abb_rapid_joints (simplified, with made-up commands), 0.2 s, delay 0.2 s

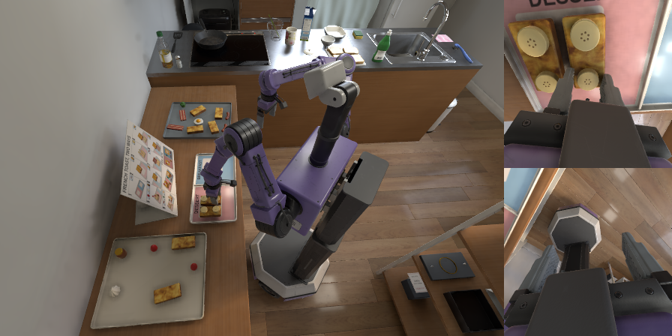R joints 151 53 54 123 -20 -105 91, 379 -191 278, 0 0 -100, 0 -100 0, 94. L joints 148 -13 6 125 26 -26 24, 401 186 42, 1 0 -100, 40 -92 0, 40. Torso joints 668. Base. Camera -46 565 1044, 33 -50 -80, -82 -57 2
T_ROB_R: MoveAbsJ [151.0,52.5,54.4,122.7,-19.8,-105.4,91.0], v10, fine, tool0;
T_ROB_R: g_MoveTo 94.0;
T_ROB_L: MoveAbsJ [148.3,-12.7,6.1,125.0,26.4,-26.3,23.8], v10, fine, tool0;
T_ROB_L: g_MoveTo 40.2;
Set_torso [667.9];
Set_base [0.0,0.0,0.0];

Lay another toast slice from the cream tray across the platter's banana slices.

T_ROB_R: MoveAbsJ [151.1,52.6,54.4,122.8,-19.8,-105.5,91.0], v10, fine, tool0;
T_ROB_L: MoveAbsJ [151.7,-12.5,6.0,125.9,26.7,-29.2,24.8], v80, fine, tool0;
T_ROB_L: g_MoveTo 40.0;
